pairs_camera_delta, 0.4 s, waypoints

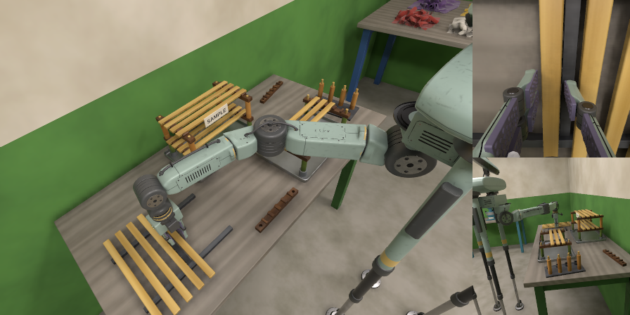R -195 254 832, 10 68 73, -70 57 -43, 30. Base. Camera 1552, -10 -68 -73

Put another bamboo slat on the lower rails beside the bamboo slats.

position x=+0 y=+0 z=-1 rotation rx=+0.0 ry=+0.2 rz=+0.2 grip=-30 | base forward=+0 left=+0 turn_left=+0.0
